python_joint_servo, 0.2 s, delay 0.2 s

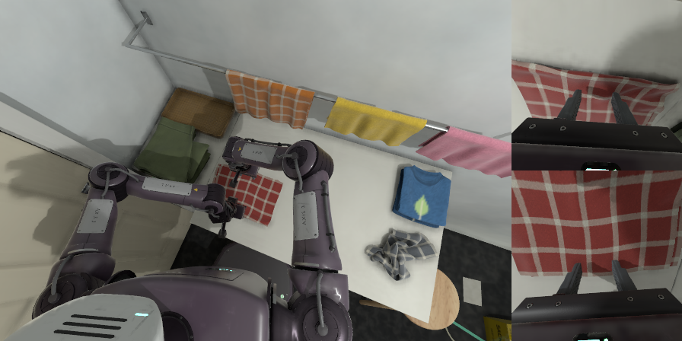R joints 87 3 -128 72 -52 8 -2, 491 -23 36, 0 0 -100, 27 96 0, 50. L joints 70 19 -113 107 -60 -41 158, 352 16 36, 26 -7 -96, 26 97 0, 50. Torso joints 821. Base. Camera 192 -157 988, 32 10 -94, 4 -100 -9
right.servo_j([1.510, 0.050, -2.232, 1.253, -0.913, 0.133, -0.031])
right.gripper.move(0.050)
left.servo_j([1.227, 0.325, -1.976, 1.863, -1.046, -0.721, 2.754])
left.gripper.move(0.050)
torso.move(0.821)
base.move(0.000, 0.000, 0.000)

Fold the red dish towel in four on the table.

right.servo_j([1.453, 0.028, -2.245, 1.184, -0.892, 0.124, -0.059])
left.servo_j([1.198, 0.316, -2.010, 1.814, -0.972, -0.732, 2.695])
